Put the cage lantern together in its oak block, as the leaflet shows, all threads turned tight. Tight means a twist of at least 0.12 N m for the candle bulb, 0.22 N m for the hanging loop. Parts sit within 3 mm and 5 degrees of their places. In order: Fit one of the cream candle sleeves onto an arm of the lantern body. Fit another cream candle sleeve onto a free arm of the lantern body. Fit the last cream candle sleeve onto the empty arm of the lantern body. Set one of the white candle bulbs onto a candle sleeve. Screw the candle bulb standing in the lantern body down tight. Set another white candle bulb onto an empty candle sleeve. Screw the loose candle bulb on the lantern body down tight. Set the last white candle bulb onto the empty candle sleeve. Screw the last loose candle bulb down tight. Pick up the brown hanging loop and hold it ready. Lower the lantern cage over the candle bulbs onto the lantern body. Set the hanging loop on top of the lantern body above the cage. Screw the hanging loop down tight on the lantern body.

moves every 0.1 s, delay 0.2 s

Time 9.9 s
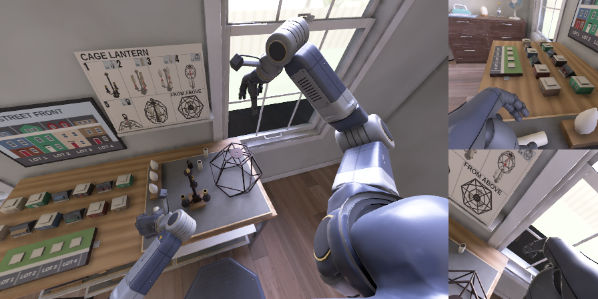C548 R520575373500600500474500596096t515488623i524605624m506606625r490540566l479539559e586568320 L425659307474577559591500541040t515481624i524426625m506425625r490460566l478461560e422636225

L501514499t500497500m500503500
L500520499500501499500t500496500i500502500
L500522499t500498500i500503500m501503500
L500519499t500497500i500505500m501505500
L500513499t500496500i500505500m500505500
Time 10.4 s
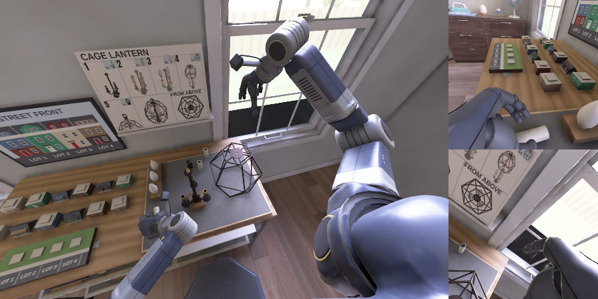C548 R520575373500600500474500596096t515488623i524605624m506606625r490540566l479539559e585568319 L425667307475577559592500540031t515476624i524430625m506429625r490460566l478461560e420635225

L500506499i500505500m500505500
Lt500496500i500505500m500505500
Lt500497500i500505500m500505500
Lt500496500i500505500m500502500
L500500499t499500500i500502500
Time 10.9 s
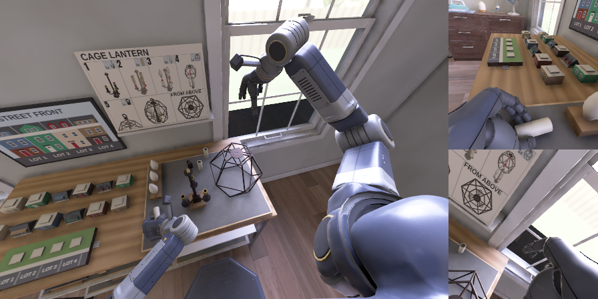C548 R520575373500600500474500596096t515488623i524605624m506606625r490540566l479539559e585568320 L425671307475577559592500540020t515472624i524437626m507436626r490460566l478461560e420635225

Lt500494499i499503499m500503499r500500499
L500498499t501489497i499505498m499506498r500500497l501500497
L500488499t501485495i499507497m499507497
L500475499499502500500r500500497
L500463500494512498500t500490498i499505499m500506498r500500497l501499497
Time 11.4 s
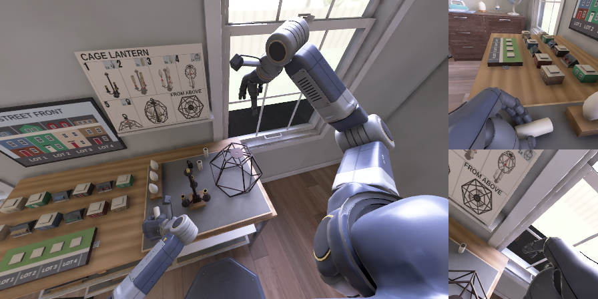C548 R520575373500600500474500596096t515488623i524605624m506606625r490540566l479539559e585568319 L425669307475577559592500540017t515470624i524439625m506437625r490460564l479461557e420635225

L499457501488525496500t500490498e476491498
L500463502483534497500r500500497e471488498
L502473503480538499500r500499497l500500498e471486502
L505478504479540502500e474487509
L507479505480540505500r500499497l500500498e477487516
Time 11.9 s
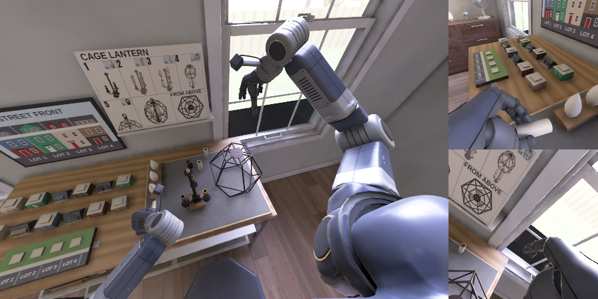C548 R520575373500600500474500596096t515488623i524605624m506606625r490540566l479539559e586568320 L427652308500589546600500501017t515471624i523439626m506437626r490460560l479460554e408630226

L509480505481540508500e477486524
L512481505482540511500e476482531
L514483506484540514500r500499499l500499499e476477536
L516484506486540516500e477474538
L517485504489540517500e480472537
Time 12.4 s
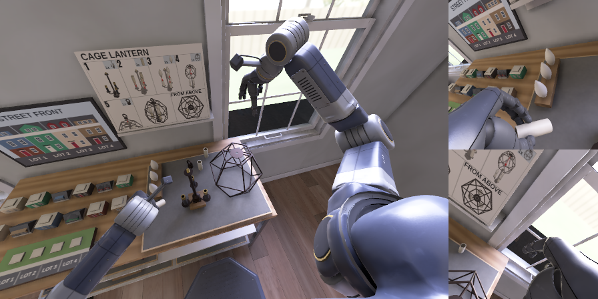C548 R520575373500600500474500596096t515488623i524605624m506606625r490540566l479539559e586568319 L432641309506600506574500432017t515471624i523439626m506437626r490459557l479460552e395621240

L518486503491540519500r499499499l500499499e483471534
L518487503495540520500e488469531
L519488502498539520500e488469527
L519489501501539520500t501487497i499506498m500507498e489469522
L519489501503540520500t501486496i499507498m500507497e489468517
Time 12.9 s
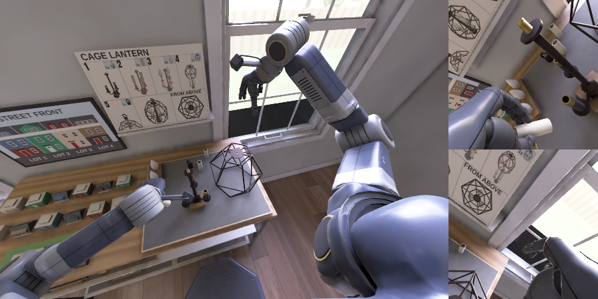C548 R520575373500600500474500596096t515488623i524605624m506606625r490540566l479539559e586568319 L440634312469595498506500400017t515471624i523439626m506437626r490457556l478458551e387604259

L518490500507540520500t501485496m500508497e487467509
L518491499510539518500e485466502
L519491500511536515500e486467499
L520493501511531512500e489473499
L519498502508521507500
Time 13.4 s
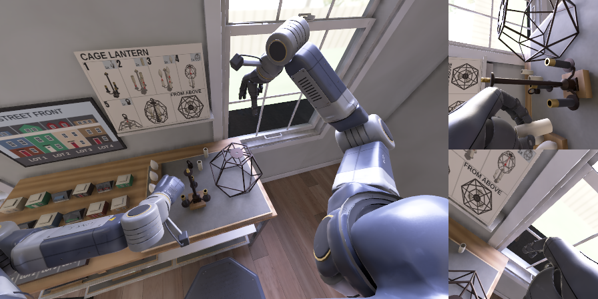C548 R520575373500600500474500596096t515488623i524605624m506606625r490540566l479539559e586568319 L451627315451574546432500427017t515470625i523440626m507437626r490457556l478458551e380586264

L515504503504512503500
L508509502502505501500
L503511500
L500507498
hold
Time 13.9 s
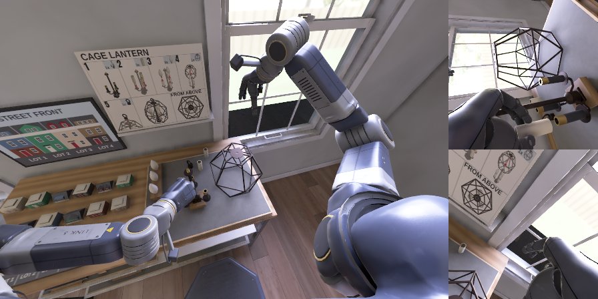C548 R520575373500600500474500596096t515488623i524605624m506606625r490540566l479539559e586568319 L458629316457566562417500444017t515470625i523440626m507437626r490457556l478458551e380585265

hold
hold
L501501500
L502503500
L501503499
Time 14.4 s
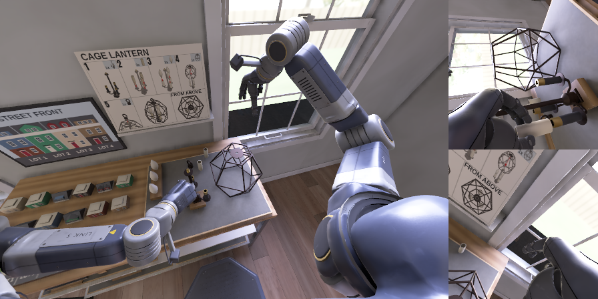C548 R520575373500600500474500596096t515488623i524605624m506606625r490540566l479539559e586568319 L458630316457566562418500443017t515470625i523440626m507437626r490457556l478458551e381585265

L500503498
L500504498
L500505499
L500505499
L500505499
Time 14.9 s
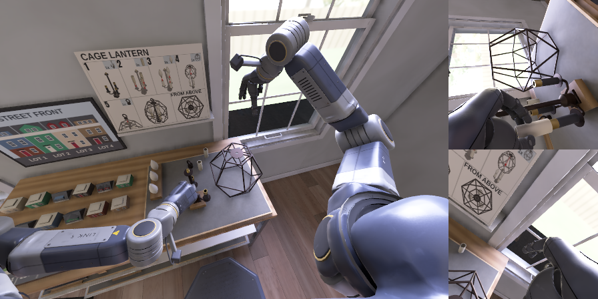C548 R520575373500600500474500596096t515488623i524605624m506606625r490540566l479539559e586568319 L458632316457566562418500443017t515470625i523440626m507437626r490457556l478458551e381587265

hold
hold
hold
L500505498
L500511498
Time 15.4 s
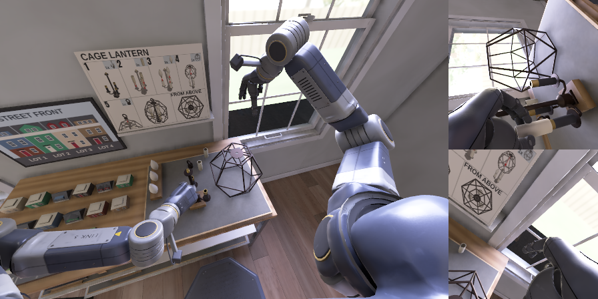C548 R520575373500600500474500596096t515488623i524605624m506606625r490540566l479539559e586568319 L458634316457566562418500443017t515470625i523440626m507437626r490457556l478458551e381587265

L500516499
L500518499
L500519499e502506499
L500519499
L500515499
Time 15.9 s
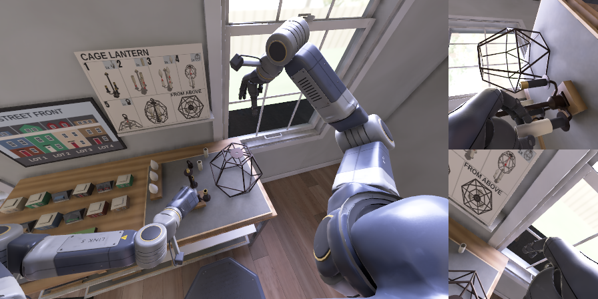C548 R520575373500600500474500596096t515488623i524605624m506606625r490540566l479539559e586568319 L458643316457566562418500443017t515470625i523440626m507437626r490457556l478458551e382591263

L500510498t501489497i500505499m499506498
L500505499t500496499i500502499m500502499
L500501499500499500500t500501500i500499500m500499500
Lt500502500i499498500m500498500
Lt500503500i499496500m500497500
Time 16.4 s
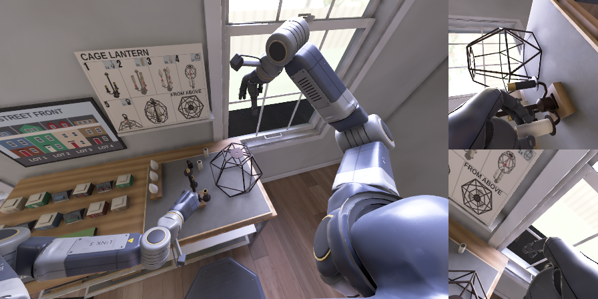C548 R520575373500600500474500596096t515488623i524605624m506606625r490540566l479539559e586568319 L458647316457566562418500443019t515471625i524439626m507436626r490457556l478458551e383594262

Lt500504500i500496500m500496500
Lt500507500i500490500m500492500r500500503l500502504
Lt500505500r500501504l500501503
Lm500496500r500502507l501502506
Lr500501504l501500503
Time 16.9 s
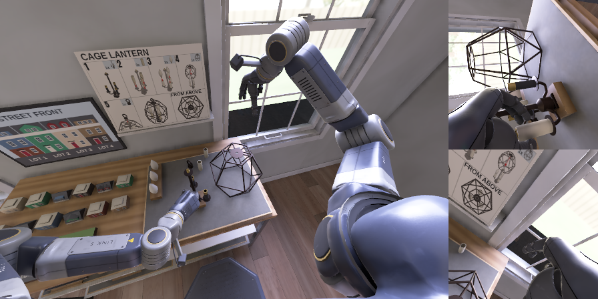C548 R520575373500600500474500596096t515488623i524605624m506606625r490540566l479539559e586568319 L458647316457566561418500443034t515478625i523429626m507428626r490458558l478460553e383594262

L500497499r500499504l500500503
L500487499r500500502l500500502
L500479497t500502500i500498500m500498500r500500502
L501478492500500500500
L500479485499500499500r500500501l501500501
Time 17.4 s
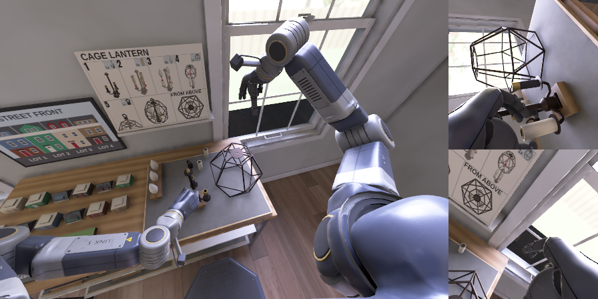C548 R520575373500600500474500596096t515488623i524605624m506606625r490540566l479539559e586568319 L458642316457566561418500443037t515479625i523427626m507427626r490459564l478460558e382592263

L495477480498499499500r500501501
L488476481496499498500e486478489
L478480498494498496500r500501501
L469486519491497494500l500501501
L467493541487497491500e485442485
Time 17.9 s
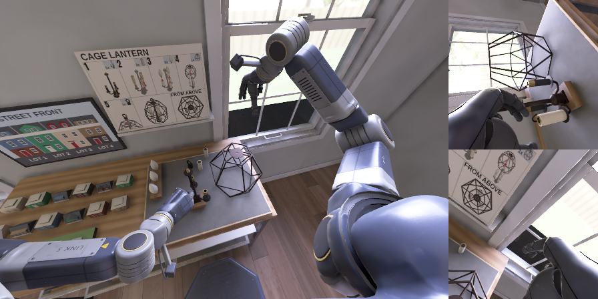C548 R520575373500600500474500596096t515488623i524605624m506606625r490540566l479539559e586568320 L451630311459573555419499441040t515481625i523425626m507425626r490460566l479460559e376582258

Re500500500 L472497556485496488500e497441505
L484499562486495487500e509450525
L495502561486496487500e520461538
L506504562486496487500e525483544
L515507564486495486500e528511547
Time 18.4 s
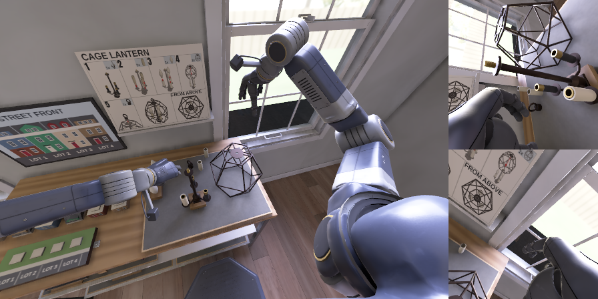C548 R520575373500600500474500596096t515488623i524605624m506606625r490540566l479539559e586568319 L442630338471590533423499436040t515481625i523425626m507425626r490460566l478461560e377554263

L526513560486495486500
L534520553486495486500
L537529543487496487500
L536538532489498490500
L526540517493499494500e536535519
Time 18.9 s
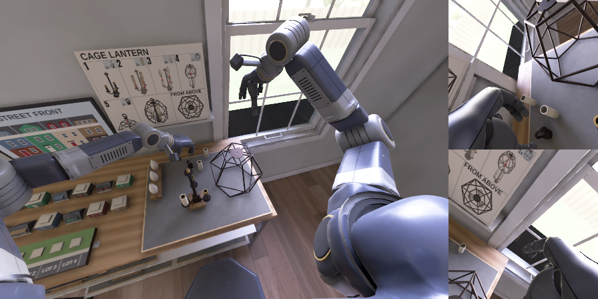C548 R520575373500600500474500596096t515488623i524605624m506606625r490540566l479539559e586568319 L459640370496600504430500429040t515481625i523425626m507425626r490460566l478461560e396569287

L513535505497499497500e523524510
L504522498
L501509496
hold
hold
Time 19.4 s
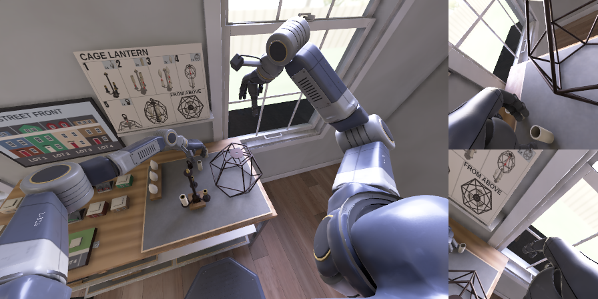C548 R520575373500600500474500596096t515488623i524605624m506606625r490540566l479539559e586568319 L465652374500600500430500428040t515481625i523425626m507425626r490460566l478461560e407580293

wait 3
R499499498
hold
hold
L501506498t500497500i500503500m500503500
L501512497t500495499i500504499m499503499
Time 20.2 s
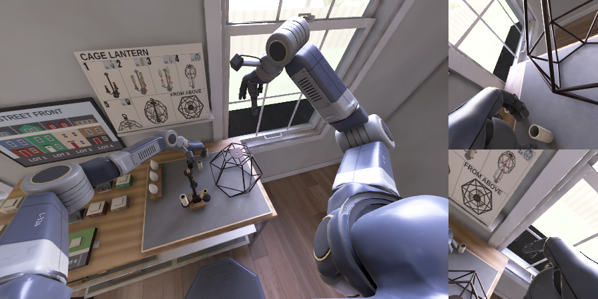C548 R520575373500600500474500596096t515488623i524605624m506606625r490540566l479539559e586568319 L465652374500600500430500428040t515481625i523425626m507425626r490460566l478461560e406580292

L501517497t500497500i500503500
L500519498t500495499i500503499m500503499l501499499
L500517499t500498500i500503500m500503500l501500500
L500511499t500496500i500505500m500504500
L500505498m500504500
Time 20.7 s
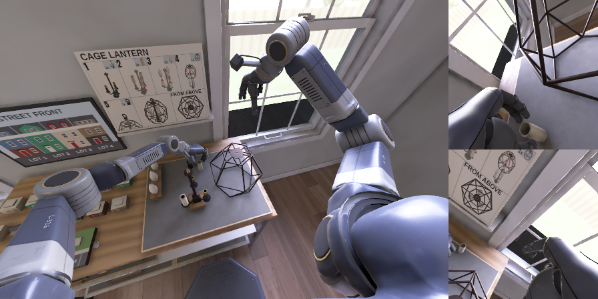C548 R520575373500600500474500596096t515488623i524605624m506606625r490540566l479539559e586568319 L465662373500600500430500428029t515475624i523431625m506430625r490460566l479461560e409586292

Lt500497500i500505500m500505500
Lt500496500i500505500m500504500
Lt500496500i500505500m500504500
Lt500496500i500505500m500504500
Lt500501500i500501500m500505500
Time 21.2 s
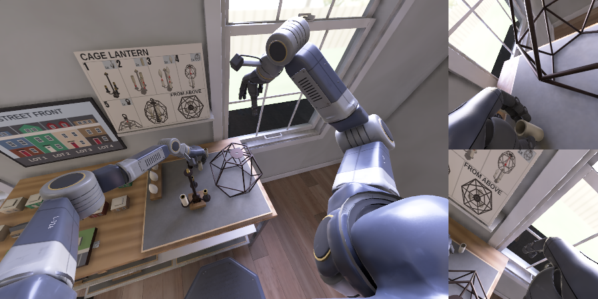C548 R520575373500600500474500596096t515488623i524605624m506606625r490540566l479539559e586568319 L465663373500600500430500428019t515471624i523437626m506436625r490460566l479461560e409587292

L500497499500501499500t500497499i500502499m500501499
L500484498t501490497i500504498m500502498r500499498l500499498
L499467496t501485496i499506498m500503498r500500497l500500497e490479502
L499449489500502500500l501500497e481467498
L499440478500505500500t501488497m500505498r500500497l501500497e476463494
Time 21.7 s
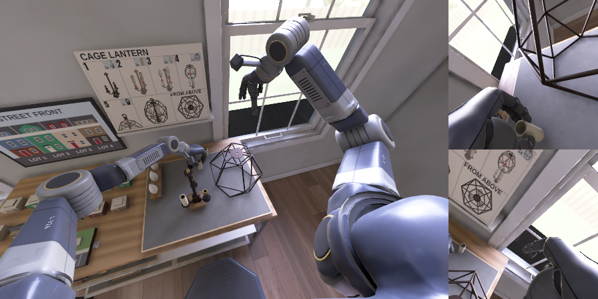C548 R520575373500600500474500596096t515488623i524605624m506606625r490540566l479539559e586568319 L465656373501600500430500429017t515470624i524439625m506437625r490460564l479461558e407583292

L497442463500507500500i499508498m500506498r500500497
L496451450500507501500t501488497l500500498
L496462444499507501500r500500497l500500498e468472473
Re498500501 L496472444499506500500l500500498e473478472
L497488456499504499500e480487477
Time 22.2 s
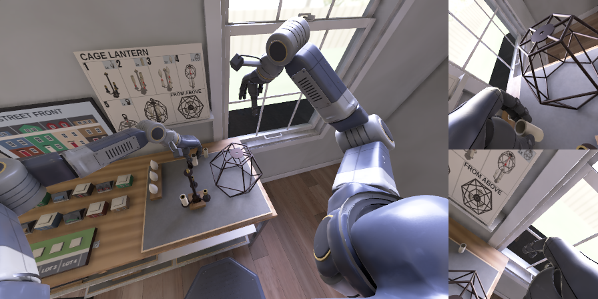C548 R520575373500600500474500596096t515488623i524605624m506606625r490540566l479539559e586568319 L464627350499600501421500438016t515470624i524439625m506438625r490460560l479461554e390564282

L499501472t502487496r500499498l500499498e489497486
L500509486e496504495
L500511495e499509500
L500507499r500499499l500499499
hold
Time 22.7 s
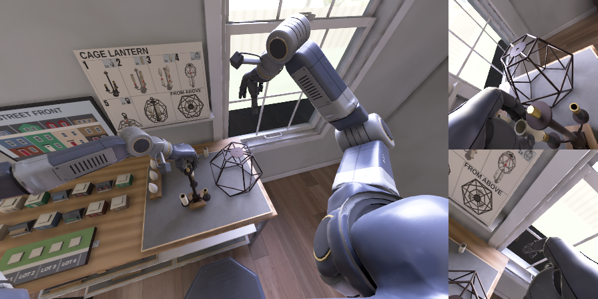C548 R520576373500600500473500596096t515488623i524605624m506606625r490540566l479539559e586569319 L463630339500600500420500440016t515469624i524439626m507437625r490459558l478460552e384562275

hold
Lr499499499l500499499
hold
hold
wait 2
L500499499
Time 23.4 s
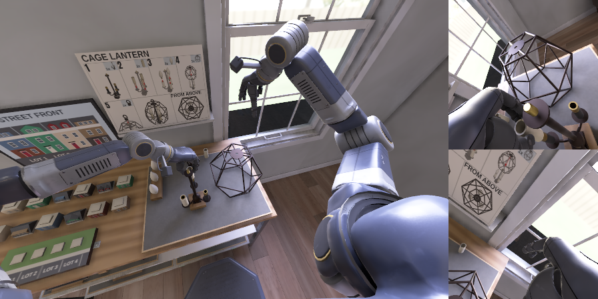C548 R520576373500600500474500596096t515488623i524605624m506606625r490540566l479539559e586569319 L463630340500600500420500440016t515469624i524439626m507437625r490458556l478458551e384563275

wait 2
L500501499
L500503499
L500504498
L500503498
L500503499
L500505499
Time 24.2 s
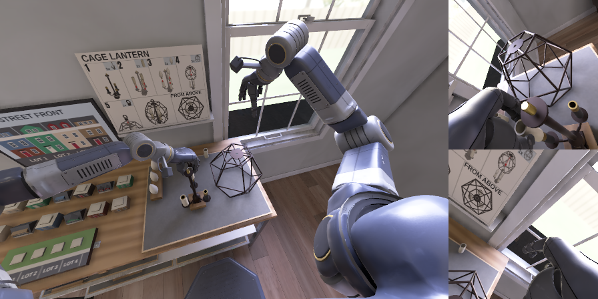C548 R520576373500600500474500596096t515488623i524605624m506606625r490540566l479539559e586569319 L463632339500600500420500440016t515469624i524439626m507437625r490458556l478458551e384564275

L500505499
L500505499
hold
hold
hold
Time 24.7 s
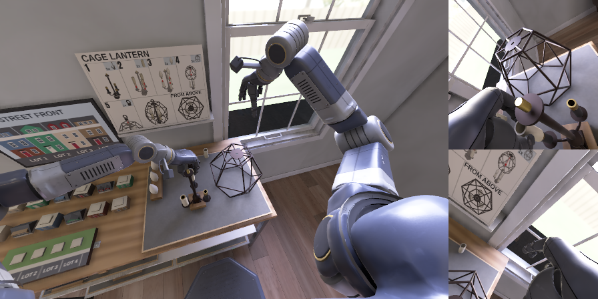C548 R520576373500600500474500596096t515488623i524605624m506606625r490540566l479539559e586569319 L463634340500600500420500440016t515469624i524439626m507437625r490458556l478458551e384565275

L499505498
L499511498
L499516498
L499518498e502508502
L499519499
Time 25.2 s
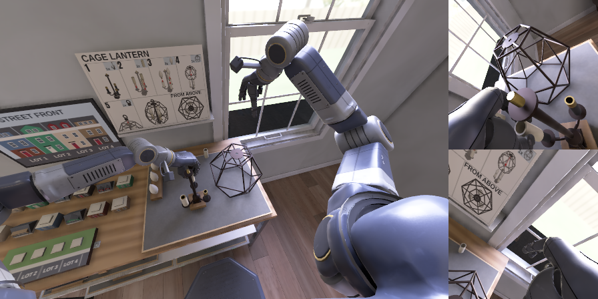C548 R520576373500600500474500596096t515488623i524605624m506606625r490540566l479539559e586569319 L462638339500600500420500440016t515469624i524439626m507437625r490458556l478458551e384568275

L500519499
L500515498
L500510498t502490497i499506498m500504498r500499500
L499505499t501497499i500502499m500502499
L499501499500499500500t500501500i500499500m500499500r500501500
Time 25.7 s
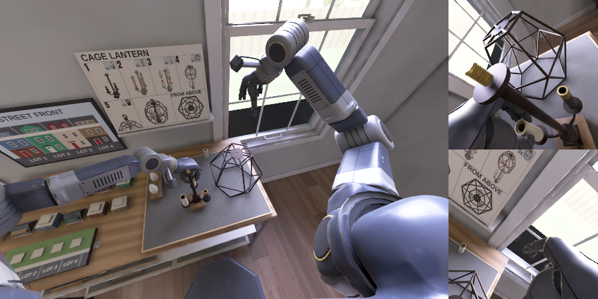C548 R520576373500600500474500596096t515488623i524605624m506606625r490540566l479539559e586568319 L462647339500600500420500440016t515469624i524439626m507437625r490458556l478458551e385572276

Lt500502500i500498500m500498500r500501500
Lt500503500i500497500m500496500
Lt500504500i500496500m500496500
Lt500507500i500490500m500492500r500500503l501502504
Li499492500m500494500r500501503l500501503
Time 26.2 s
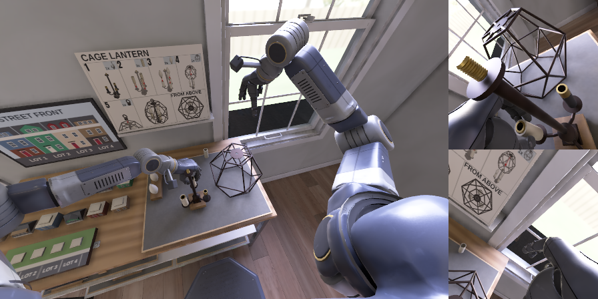C548 R520576373500600500474500596096t515488623i524605624m506606625r490540566l479539559e586568319 L462647339500600500420500439025t515474624i524434626m507433625r490458556l478458551e385573276

Lr500501507l501502506
Ll500501503
R499493498t500507501i500490501m500493500 L501494499l501502503
R496481497500501500500t500512501i500485501m500488500 L500484499r500500502l501501503
R490477495500502500500t500512501i500486500m500488500 L497475497r500500502l501500502e496484497
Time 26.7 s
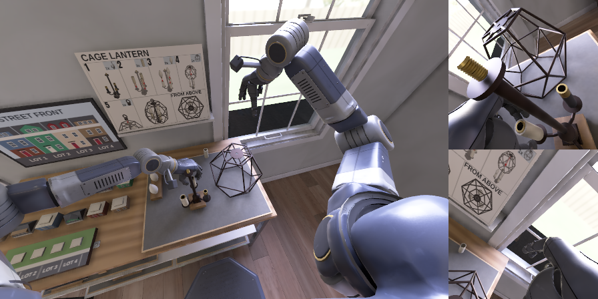C548 R520575373500600500474500596096t515489623i524603625m506605625r490540566l479539559e585568319 L462647339500600500420500439036t515479624i523427626m507428625r490460563l478461556e385572276

R481486492501503501500t500513500i500489500m500488500 L491471494r500500502
R472503491501506502500t500512500i500488500m500488500 L481469489501499500500l500500501
R464523491501510502500t500513500i500487500m500488500 L467467482501498499500l500500501
R461538494502513503500t500513500i500489500m500488500e478515510 L457464477502497497500e473489450
R462547499503516504500t500510500i500495500m500490500e476521509 L452463474503495496500e474492442
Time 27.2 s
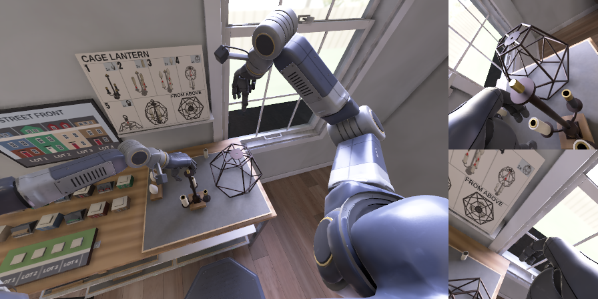C548 R506576370497600501486498599054t515511624i524578625m506583625r490540566l479539559e577565324 L451630334501600501422502438036t515479624i523427626m507428625r490460566l479461559e378565266

R465551503504518505500t500503500i500498500m500495500e474523508 L451464473504494495500e479497437
R468553506504518505500t500502500i500499500m500497500e473525506 L451465473504494495500e486502435
R471554509504518504500t500502500i500497500m500498500e469524505 L450465473504494495500e493506437
R473555513505518503500t500501500i500499500e467525503 L450466473504494495500e499508440
R476555516505518503500t500504499i500498499m500497499e466524501 L450467473505494495500e505509445
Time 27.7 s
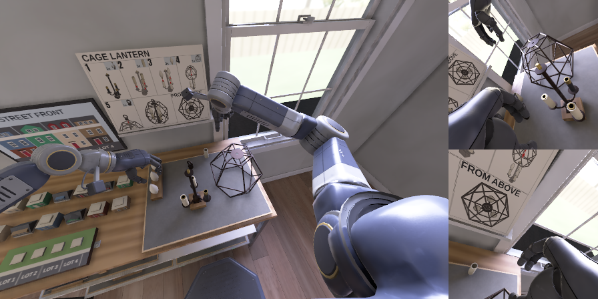C548 R488605374492599510519492598040t515519624i524573625m506575625r490540566l479539559e563577328 L425610321510599510430514430036t515479624i523427626m507428625r490460566l479461559e368563232

R478555519505518503500t500501500i500501500m501500500e465524498 L450467473505494495500e507509451
R480555522505518503500m500501500e462522496 L449467473505494496500e509508458
R482555524505518503500t500498500e459520494 L449468473505494496500e510507465
R485553526505516502500t500499500e458516493 L449469473504494496500e510506472
R487550527504513502500e458512491 L448469473504494496500e509504479
